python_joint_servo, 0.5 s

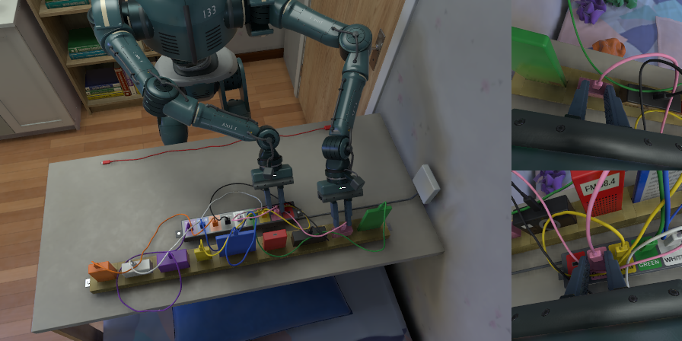R joints 84 -21 -111 49 53 -63 89, 590 159 47, 68 0 -74, -1 -100 -1, 23. L joints 93 46 -115 76 63 -34 52, 676 325 72, 68 0 -73, 1 -100 1, 23. Torso joints 410. Base. Camera 1074 5 1052, -52 10 -85, 19 98 0
right.servo_j([1.471, -0.361, -1.938, 0.861, 0.931, -1.107, 1.545])
right.gripper.move(0.023)
left.servo_j([1.627, 0.806, -2.003, 1.332, 1.105, -0.601, 0.900])
left.gripper.move(0.023)
torso.move(0.410)
base.move(0.000, 0.000, 0.000)

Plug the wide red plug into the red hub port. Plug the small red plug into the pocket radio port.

right.servo_j([1.582, -0.303, -1.922, 1.083, 0.970, -1.204, 1.644])
left.servo_j([1.710, 0.907, -2.006, 1.503, 1.074, -0.680, 0.937])
torso.move(0.407)
